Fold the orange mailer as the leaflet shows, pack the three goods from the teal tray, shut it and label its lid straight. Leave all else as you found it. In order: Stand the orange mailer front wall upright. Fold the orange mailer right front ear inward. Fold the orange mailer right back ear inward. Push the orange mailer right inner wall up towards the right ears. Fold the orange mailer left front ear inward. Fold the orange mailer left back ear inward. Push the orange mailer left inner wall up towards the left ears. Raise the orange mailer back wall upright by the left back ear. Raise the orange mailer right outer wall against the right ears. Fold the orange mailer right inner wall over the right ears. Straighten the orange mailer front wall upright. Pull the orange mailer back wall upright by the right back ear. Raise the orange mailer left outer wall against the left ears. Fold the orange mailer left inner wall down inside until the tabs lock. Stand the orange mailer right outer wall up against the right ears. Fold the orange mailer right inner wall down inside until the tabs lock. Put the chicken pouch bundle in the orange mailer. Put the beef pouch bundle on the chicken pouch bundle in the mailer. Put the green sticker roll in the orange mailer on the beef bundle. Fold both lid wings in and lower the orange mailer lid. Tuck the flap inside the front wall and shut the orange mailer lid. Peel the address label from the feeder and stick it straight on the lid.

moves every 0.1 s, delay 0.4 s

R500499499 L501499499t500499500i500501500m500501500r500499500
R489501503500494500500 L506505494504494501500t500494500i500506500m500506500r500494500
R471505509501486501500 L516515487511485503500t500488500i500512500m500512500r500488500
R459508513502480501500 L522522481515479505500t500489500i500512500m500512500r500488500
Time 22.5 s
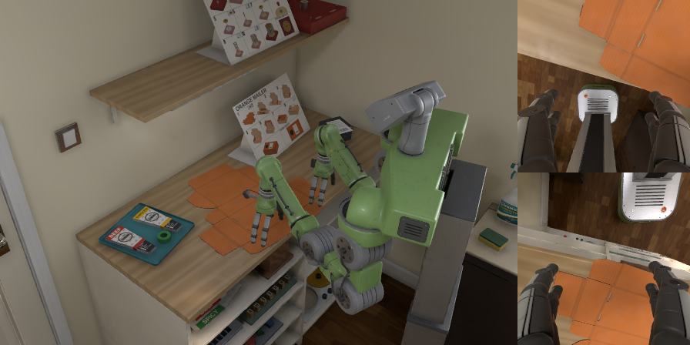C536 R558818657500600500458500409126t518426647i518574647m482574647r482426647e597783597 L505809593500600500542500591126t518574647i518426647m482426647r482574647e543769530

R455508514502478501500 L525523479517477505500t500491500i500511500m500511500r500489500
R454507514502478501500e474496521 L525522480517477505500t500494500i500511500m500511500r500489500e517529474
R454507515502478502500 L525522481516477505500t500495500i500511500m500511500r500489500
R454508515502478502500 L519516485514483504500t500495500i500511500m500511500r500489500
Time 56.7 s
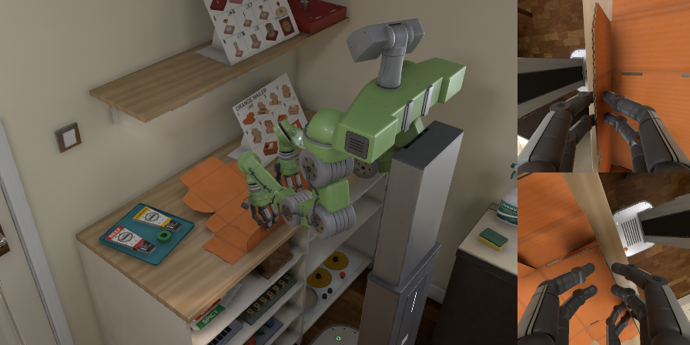C536 R526817652510599489558485420028t519478646i518521646m482521646r482479646e591763629 L505830621527594478429535562000t518504645i518492646m482493645r482507645e529768570

hold
hold
R500510500498500497500t500505500i500495500m500495500r500505500
R500519500496500494500
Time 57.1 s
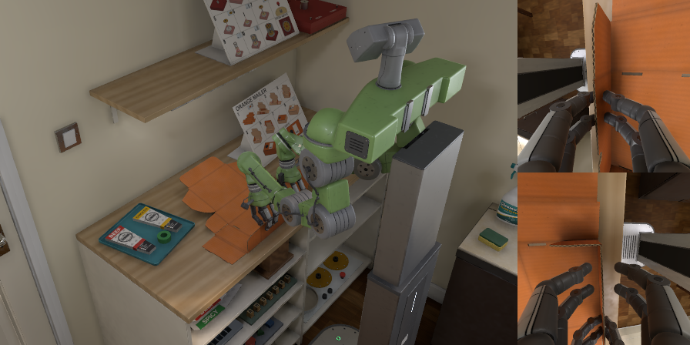C536 R527821649513599490578484440031t519476647i518523647m482523647r482477647e592764628 L505830621527594478429535562000t518504645i518492646m482493645r482507645e529768570

R499520501494500493500t500505500i500495500m500494500r500505500
R499515501494500493500t500505500i500495500m500494500r500506500
R500510500495500494500t500505500i500495500m500495500r500505500
R500506500496500495500t500505500i500495500m500494500r500506500
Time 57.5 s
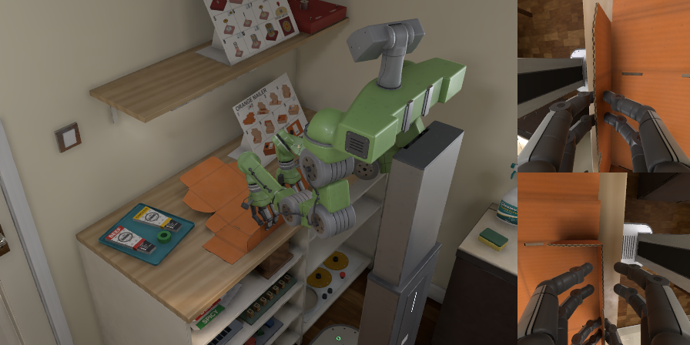C536 R528825649517598488577479440025t519480647i518520647m482520647r482479647e589764629 L505830621527594478429535562000t518504645i518492646m482493645r482507645e529768570

R501502499497501496500t500505500i500494500m500494500r500506500
R501500500498500498500t500505500i500494500m500494500r500506500
R501500500499500499500t500505500i500494500m500494500r500506500
Rt500505500i500494500m500494500r500506500
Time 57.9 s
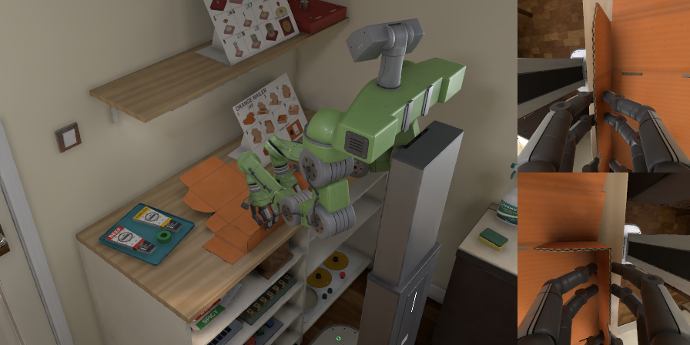C536 R527830649525595481575468442015t519485647i518515647m482515647r482485647e583764632 L505830621527594478429535562000t518504645i518492646m482493645r482507645e529767570

Rt500505500i500494500r500501500
Rt500509496i500486493m500486493r500515493
Rt500518489i500473483m500472482r500528483
Rt500525483i500464474m500463473r500537474
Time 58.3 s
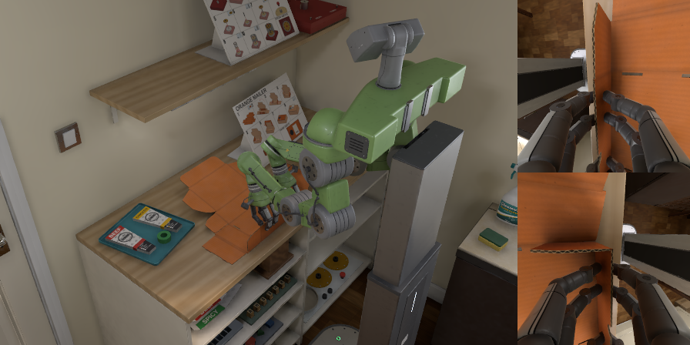C536 R527830649528593478574464443002t519491647i518509647m482508647r482491648e580763633 L505830621527594478429535562000t518504645i518492646m482493645r482507645e529768570

R500499499i500466475m500465474 Lt500483490i501530482m501526485r501477488
Rt500523486m500465475r500535476 Lt500494497i500511495m500510496r500492497
Lt500501500i500499500m500499500r500501500
Lt500501500
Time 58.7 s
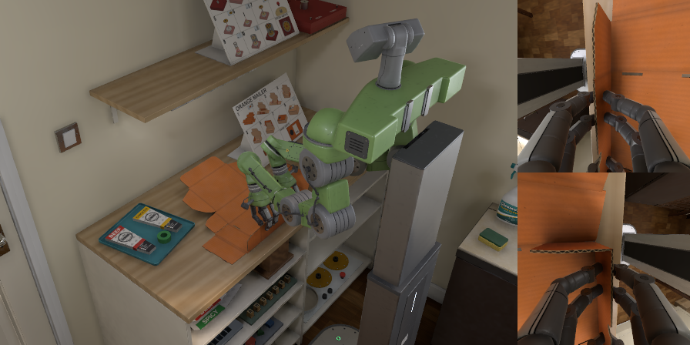C536 R528831649528593478574464443000t519494645i518506646m482506646r482493646e581764633 L505830621527594478429535562000t518504645i518492646m482493645r482506645e529768570

Lt500502500i500499500m500499500r500502501
Lt500502500i500499499m500499499r500502500
Lt500507500i500495499m500495499r500506500
Lt500515501i500489500m500488500r500514500
Lt500519501i500484501m500483501r500521500
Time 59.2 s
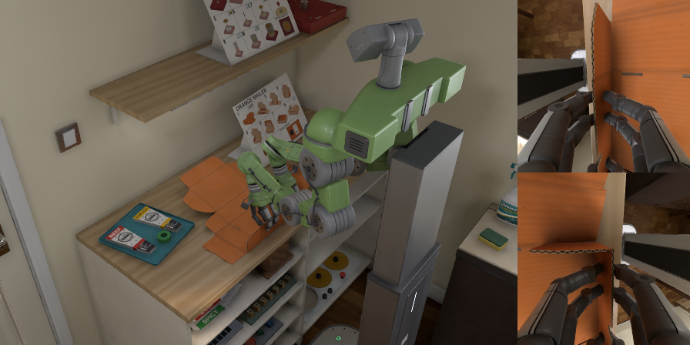C536 R527830649528594478574465443000t519494645i518506646m482506646r482493646e581764633 L505830621527593477430535562002t518506645i518489646m482491646r482508645e529767570

L501499500t500519501i500482501m500481501r500520501
Lt500518501i500481501m500481501r500518501
Lt500514500i500485500m500484500r500513500
Lm500490500r500508500
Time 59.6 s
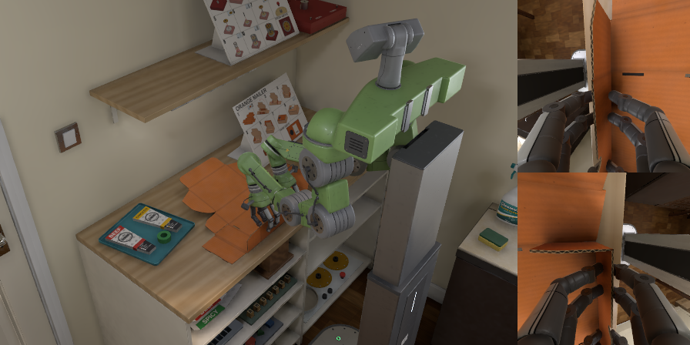C536 R527830649528594478574465443000t519494645i518506646m482506646r482493646e581763633 L505831621527593476430536562019t518517646i518482646m482484645r482517646e529768570

hold
hold
hold
Lr500501500
